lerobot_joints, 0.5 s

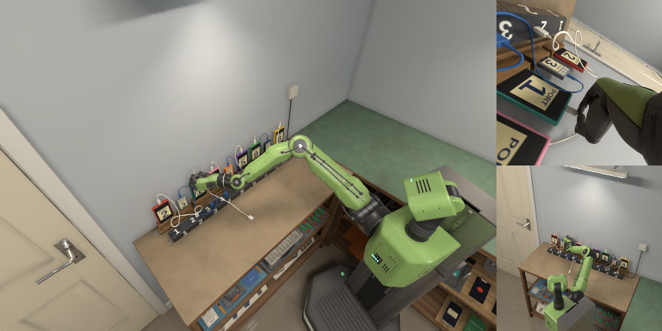R joints -34 124 84 -38 51, 607 -643 193, 31 -94 -12, 95 31 0, 0, tips 14 39 106, 19 52 109, 7 44 64, -10 43 56. Torso joints 525. Base. Camera 690 167 1041, -28 -64 -72, -91 42 -3
{"j1.pos": -34.5, "j2.pos": 124.3, "j3.pos": 84.5, "j4.pos": -37.6, "j5.pos": 51.2, "grip.pos": 0, "thumb_x.pos": 14.1, "thumb_y.pos": 38.5, "thumb_z.pos": 106.2, "index_x.pos": 18.8, "index_y.pos": 52.1, "index_z.pos": 109.3, "middle_x.pos": 6.6, "middle_y.pos": 44.4, "middle_z.pos": 63.5, "ring_x.pos": -9.9, "ring_y.pos": 42.7, "ring_z.pos": 56.0, "t1.pos": 525.4, "forward.pos": 0.0, "left.pos": 0.0, "turn_left.pos": 0.0}

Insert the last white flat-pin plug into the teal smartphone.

{"j1.pos": -34.1, "j2.pos": 124.4, "j3.pos": 84.8, "j4.pos": -38.2, "j5.pos": 50.9, "grip.pos": 9, "thumb_x.pos": 18.0, "thumb_y.pos": 28.5, "thumb_z.pos": 107.7, "index_x.pos": 17.3, "index_y.pos": 64.7, "index_z.pos": 107.5, "middle_x.pos": 6.6, "middle_y.pos": 43.7, "middle_z.pos": 74.3, "ring_x.pos": -9.8, "ring_y.pos": 39.5, "ring_z.pos": 65.4, "t1.pos": 525.1, "forward.pos": 0.0, "left.pos": 0.0, "turn_left.pos": 0.0}
